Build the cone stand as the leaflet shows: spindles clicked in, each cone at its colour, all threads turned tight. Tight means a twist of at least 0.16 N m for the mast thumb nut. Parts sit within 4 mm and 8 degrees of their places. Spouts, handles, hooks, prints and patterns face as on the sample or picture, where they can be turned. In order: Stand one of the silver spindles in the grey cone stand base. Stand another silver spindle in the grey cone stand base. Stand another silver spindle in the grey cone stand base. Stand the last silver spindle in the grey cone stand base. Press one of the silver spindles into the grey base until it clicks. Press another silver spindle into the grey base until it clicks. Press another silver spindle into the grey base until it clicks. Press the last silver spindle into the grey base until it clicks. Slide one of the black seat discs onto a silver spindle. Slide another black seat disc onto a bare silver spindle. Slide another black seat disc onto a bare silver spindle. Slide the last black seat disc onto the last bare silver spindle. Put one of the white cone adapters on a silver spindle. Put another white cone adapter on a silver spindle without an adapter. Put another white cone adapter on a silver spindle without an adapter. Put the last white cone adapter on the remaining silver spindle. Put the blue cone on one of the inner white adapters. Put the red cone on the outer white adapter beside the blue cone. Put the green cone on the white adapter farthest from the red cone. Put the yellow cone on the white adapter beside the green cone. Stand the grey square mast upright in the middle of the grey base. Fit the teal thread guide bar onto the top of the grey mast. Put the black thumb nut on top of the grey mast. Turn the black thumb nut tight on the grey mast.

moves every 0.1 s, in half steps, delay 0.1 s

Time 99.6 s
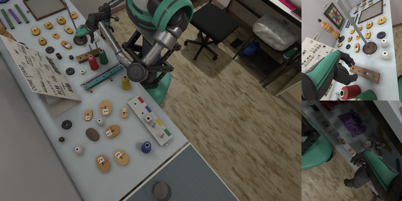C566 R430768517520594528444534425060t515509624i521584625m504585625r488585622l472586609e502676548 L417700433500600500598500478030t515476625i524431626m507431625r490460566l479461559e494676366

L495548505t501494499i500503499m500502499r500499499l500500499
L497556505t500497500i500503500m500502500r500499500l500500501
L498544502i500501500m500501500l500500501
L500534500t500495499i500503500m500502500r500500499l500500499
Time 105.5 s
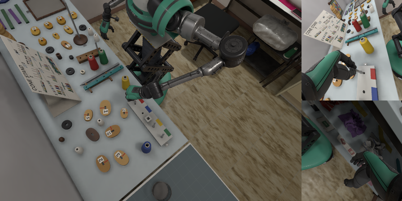C566 R430768516520594528444534425060t515509624i521584625m504585625r488585622l472586609e502676548 L491704344500600500593500463000t515460625i524448625m507444625r490458558l478459552e584622358

hold
L503506503498500502500
L507510505499500506500
L509512504499500506500
L507508503499500506500
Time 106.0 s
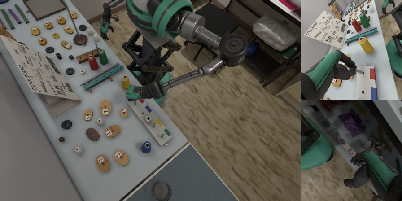C566 R430768516520594528444534425060t515509624i521584625m504585625r488585622l472586609e502676548 L492706345497600499593502463000t515460625i524448625m507444625r490458558l478459552e584621359

L503508503
L498508500
L496508499
L498508498
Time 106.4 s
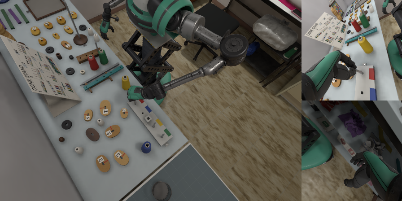C566 R430768517520594528444534425060t515509624i521584625m504585625r488585622l472586609e502676548 L492708345496600499593504463000t515460625i524448625m507444625r490458558l478459552e584621358

L500508500
L500510500
L500510500
L500510500
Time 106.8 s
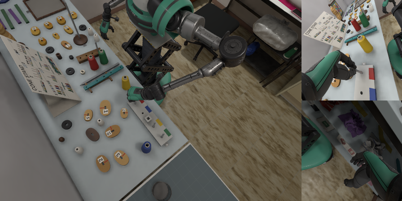C566 R430768517520594528444534425060t515509624i521584625m504585625r488585622l472586609e502676548 L492710345496600499593503463000t515460625i524448625m507444625r490458558l478459552e584622358

L500510500
L500510500
hold
hold
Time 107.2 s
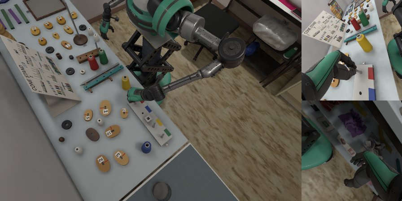C566 R430768516520594528444534425060t515509624i521584625m504585625r488585622l472586609e502676548 L492712345496600499593504463000t515460625i524448625m507444625r490458558l478459552e583623357

hold
Lt500494498i499501500m499504498
L498500500t500498499i500501500m500502499
L497500503t500501500i500499500m500499500
L497500503t500502500
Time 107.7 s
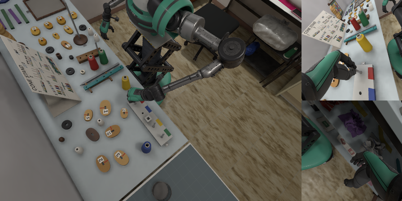C566 R430768516520594528444534425060t515509624i521584625m504585625r488585622l472586609e502676548 L492712345496600499593503463000t515461625i524447625m507444626r490458558l478459552e583623357

L495500503t500502500i500498500m500498500
L496494501t500502500i500497500m500498500
L502470500t500506500i500493500m500494500r500500501l500500501
L504444501t500511500i500488500m500490500r500501504
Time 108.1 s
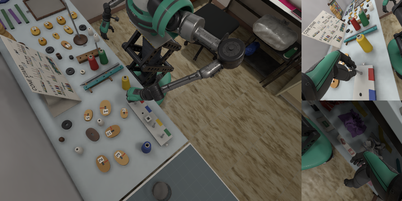C566 R430768516520594528444534425060t515509624i521584625m504585625r488585622l472586609e502676548 L491711345496600499593503463006t515464625i524445625m507442626r490458558l478459552e584623357

L485432522502496500500t500512500i500487500m500489500l501503503
L460440550506492499500m500493500r500500504l501501505
L439460574508492498500t500504500r500499503
L429480584512492499500r500500502
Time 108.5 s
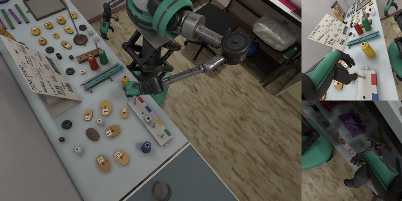C566 R430768517520594528444534425060t515509624i521584625m504585625r488585622l472586609e502676548 L486699352496600501594504467029t515475625i524432625m507431626r490459562l479461556e584620358

L426492589514492499500r500500502l500500502
L426496591516492498500
L427498593516494498500r500501501
L427498593516492500500r500501501
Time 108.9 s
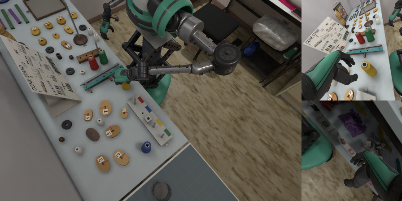C566 R430768516520594528444534425060t515509624i521584625m504585625r488585622l472586609e502676548 L471697370497599511596506471031t515476625i524431625m507430626r490459565l478461559e575637349

L429498594512492499500l501500501
L432498596508490498500
L433496600503488497500r500500501
L435494601498486498500
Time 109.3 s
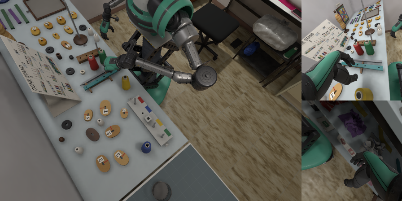C566 R430768516520594528444534425060t515509624i521584625m504585625r488585622l472586609e502676548 L457697389498598518597506477031t515476625i524431625m507430626r490460566l479461560e557662346

L435494601493486497500
L435494603489484498500
L436494605485484499500
L436494605484484500500
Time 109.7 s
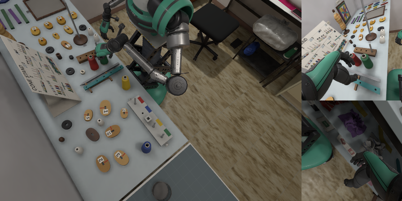C566 R430768516520594528444534425060t515509624i521584625m504585625r488585622l472586609e502676548 L443697410499599513599503487031t515476625i524431625m507430626r490459566l479461560e528678352

L438496605483484498500
L441498602485484499500
L449502590490486500500e391502572
L460508575494488499500e422498561
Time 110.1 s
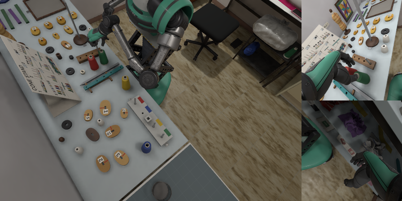C566 R430768517520594528444534425060t515509624i521584625m504585625r488585622l472586609e502676548 L431697430500600502600500498031t515476625i524431625m507430626r490459566l479461560e500682367

L473514551496492501500
L482518531498496500500
L491514512
L497508505
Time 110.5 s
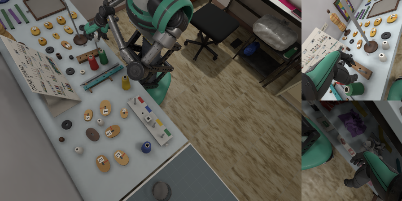C566 R430768517520594528444534425060t515509624i521584625m504585625r488585622l472586609e502676548 L425700439500600499600500503031t515476625i524431625m507430626r490459566l479461560e493682373

hold
hold
hold
hold
hold
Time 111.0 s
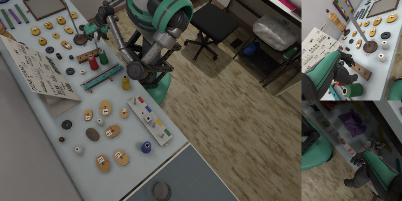C566 R430768517520594528444534425060t515509624i521584625m504585625r488585622l472586609e502676548 L425700439500600500600500503031t515476625i524431625m507430626r490459566l479461560e493683373

L500524502t500498499i500501500m500502499
L499546504t500494499i499502500m499503499r500500499l500500499
L498552502t500497500m500503500r500501500l500500499
L498542502t500499500i499500500m499500500
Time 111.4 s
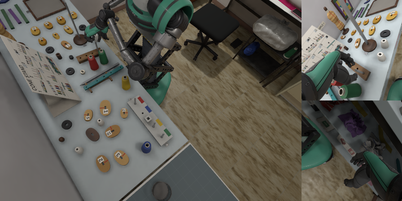C566 R430768517520594528444534425060t515509624i521584625m504585625r488585622l472586609e502676548 L425707440500600500600500503025t515472624i523433625m506433625r490460566l479461559e496685373

L500532500t500495499i500503499m500502499r500500499l500500499
L500526500t500499500i501500500m500501500r500499500l500500501
Lt500496499i500502500m500502500r500499499l500500499
L500506500t500496499i500502500m500502500r500500497l500500497
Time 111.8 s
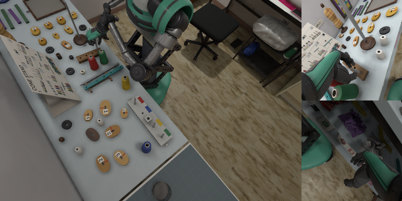C566 R430768517520594528444534425060t515509624i521584625m504585625r488585622l472586609e502676548 L425713440500600500600500503022t515470624i524433625m506434625r490459566l479461559e498686373

Lt500501500i500499500m500499500r500500501l500500501
Lt500498500i500501500m500501500r499500500l500500501
Lt500504501i500500501m500500501r500500502
Lt500498501i500504501m500504501l501500501
Li500504500m500504500
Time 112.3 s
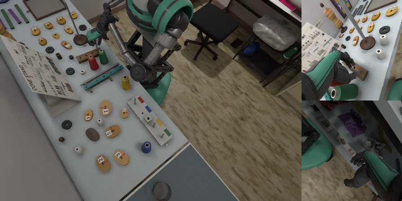C566 R430768517520594528444534425060t515509624i521584625m504585625r488585622l472586609e502676548 L425713440500600500600500503020t515469624i524435626m506435625r490460565l478461559e498686373

Lt500496501i500506500m500505500
Lt500496500i500507500m500506500
Lt500495500m500505500
Lt500494500i500507500m500506500
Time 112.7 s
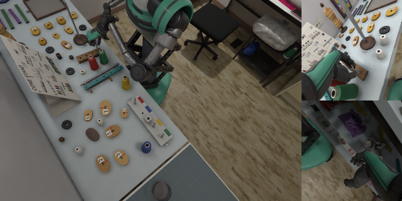C566 R430768517520594528444534425060t515509624i521584625m504585625r488585622l472586609e502676548 L425713440500600500600500503009t515466625i524442626m506441626r490460566l479461560e498686373

Li500507500m500506500
Lt499495500m500506500
Lt500496498i499503498m500502498l500500499
Lt500492497i499502498m500502497r500500497l500500497
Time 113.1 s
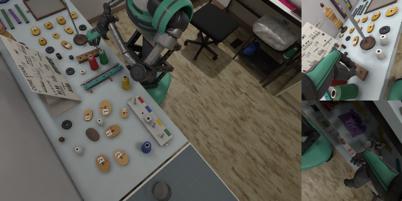C566 R430768517520594528444534425060t515509624i521584625m504585625r488585622l472586609e502676548 L425713440500600500600500503001t515463626i524448626m506446627r490460566l479461560e498686373

L500494500
L500482500t500495498i500500499r500500497
L500472500r500500497l500500498
L500468500l500499498
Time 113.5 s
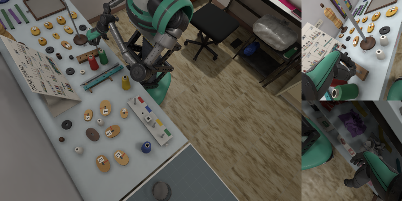C566 R430768516520594528444534425060t515509624i521584625m504585625r488585622l472586609e502676548 L425711440500600500600500503000t516461624i524447625m506444625r490460563l479461557e497686373

L510466498502498500500r500499498
L525462492e497490488
L549466483501500496500e513492476
L571476467500504490500e535496463
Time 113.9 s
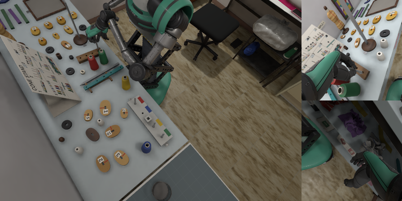C566 R430768517520594528444534425060t515509624i521584625m504585625r488585622l472586609e502676548 L428704439500600501600500504001t516461624i524447625m506444625r490459561l479460555e497684371

L585490452500508484500e557498454
L587498433501510479500t500495499i499502500m500504499r499499498l500499499e575494442
L577502417503512479500t500494498m500504498l500499498e586488435
L562504404503510479500e592478436
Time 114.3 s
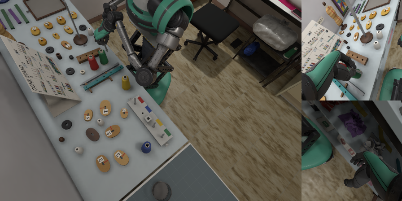C566 R430768517520594528444534425060t515509624i521584625m504585625r488585622l472586609e502676548 L445701428511599501599489499001t516461624i524447625m507444625r490459560l478459554e511683361

L545502393502508481500m499505498r500499498
L532498388501506485500t499494498l500500499
L523496386t499495498i500502499m499504498
L516496383500498498500t499494498m500504498
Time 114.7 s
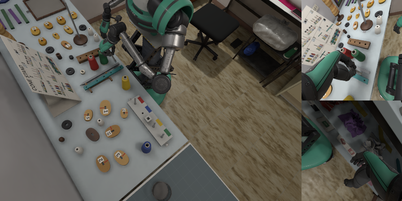C566 R430768517520594528444534425060t515509624i521584625m504585625r488585622l472586609e502676548 L454701407522598502597479493000t516461624i523447625m506445625r490458558l478459553e530676350

L516494383498494502500
L518494383497492505500l501500500
L523494386496490509500
L527494387497488513500t499496499i500501500m500503499
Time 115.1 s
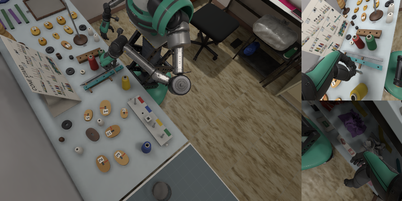C566 R430768516520594528444534425060t515509624i521584625m504585625r488585622l472586609e502676548 L458700384519598502598481497000t516461624i524447625m506445625r490458557l478459552e550665345

L536496389497488513500r500501501l500500501
L545496391497488513500
L557498399497488513500t499495499m500504498
L566500405499490513500r500500501l501501501
